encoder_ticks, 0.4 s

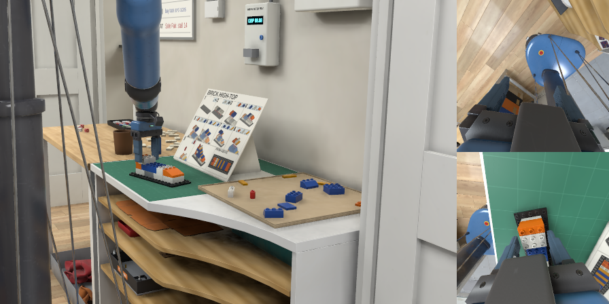R joints -32 36 52 0 -89 -39, 553 86 65, -1 0 -100, 95 -32 -1, 58. L joints 10 -48 143 0 -100 -10, 134 225 100, -9 -1 -100, 0 -100 1, 94. Torso joints 697. Base. Camera -1000 -957 451, 88 42 -19, 43 -90 1
1679,2463,2644,2052,1034,1607,58,2159,1501,3678,2048,908,1936,94,697,0,0,2048

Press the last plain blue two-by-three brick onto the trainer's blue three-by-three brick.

1682,2453,2690,2053,999,1605,58,2158,1500,3677,2048,910,1938,94,697,0,0,2048
